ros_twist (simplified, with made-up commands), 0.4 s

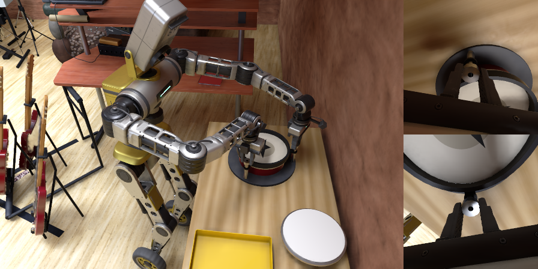R 446 26 116, 0 0 -100, 100 -10 0, 27. L 603 197 115, 1 0 -100, -22 -97 0, 27. Base. Camera 691 -867 1060, -34 67 -66, 91 42 -3

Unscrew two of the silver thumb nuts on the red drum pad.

right_twist: {linear: {x: 0.000, y: 0.000, z: 0.001}, angular: {x: 0.00, y: 0.00, z: 2.06}}
right_gripper: {position: 0.018}
left_twist: {linear: {x: 0.000, y: 0.000, z: 0.001}, angular: {x: 0.00, y: 0.01, z: 2.07}}
left_gripper: {position: 0.018}
cmd_vel: {linear: {x: 0.000, y: 0.000}, angular: {z: 0.000}}
